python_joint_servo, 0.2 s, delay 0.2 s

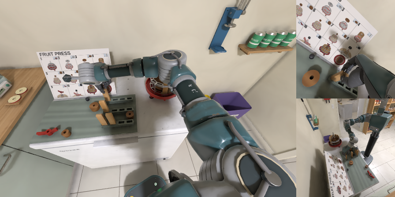R joints 86 21 -95 85 49 -82 90, 645 -12 128, 0 0 -100, 94 -35 0, 11, tips 15 33 125, 24 59 126, 6 59 126, -10 40 66, -21 39 60. Torso joints 736. Base. Camera 123 -37 602, 56 -29 -77, -46 -89 0
arm.servo_j([1.509, 0.360, -1.665, 1.488, 0.863, -1.428, 1.579])
arm.gripper.move(0.011)
arm.move_thumb(0.015, 0.033, 0.125)
arm.move_index(0.024, 0.059, 0.126)
arm.move_middle(0.006, 0.059, 0.126)
arm.move_ring(-0.010, 0.040, 0.066)
arm.move_little(-0.021, 0.039, 0.060)
torso.move(0.736)
base.move(0.000, 0.000, 0.000)

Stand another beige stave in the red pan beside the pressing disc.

arm.servo_j([1.507, 0.361, -1.666, 1.491, 0.859, -1.427, 1.582])
arm.gripper.move(0.000)
arm.move_thumb(0.016, 0.046, 0.121)
arm.move_index(0.023, 0.052, 0.124)
arm.move_middle(0.006, 0.052, 0.123)
arm.move_ring(-0.010, 0.040, 0.064)
arm.move_little(-0.021, 0.039, 0.058)
